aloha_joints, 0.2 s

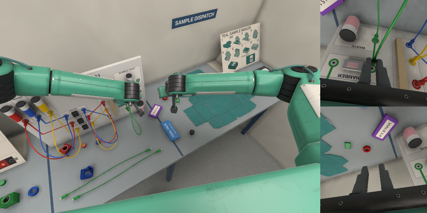R joints 76 38 -97 106 -139 67 -104, 649 -136 199, 56 5 -83, -8 100 0, 22. L joints 91 16 -120 94 -129 70 -66, 661 74 172, 53 19 -82, -34 94 0, 10. Torso joints 774. Base. Camera 132 -13 759, 62 -10 -78, -17 -99 0
[1.582, 0.282, -2.091, 1.642, -2.243, 1.228, -1.156, 0.09, 1.322, 0.662, -1.685, 1.853, -2.434, 1.164, -1.813, 0.20, 0.774, 0.000, 0.000, 0.000]

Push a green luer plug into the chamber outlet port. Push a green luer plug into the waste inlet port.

[1.582, 0.286, -2.092, 1.645, -2.245, 1.228, -1.155, 0.00, 1.321, 0.659, -1.685, 1.853, -2.435, 1.167, -1.811, 0.20, 0.774, 0.000, 0.000, 0.000]
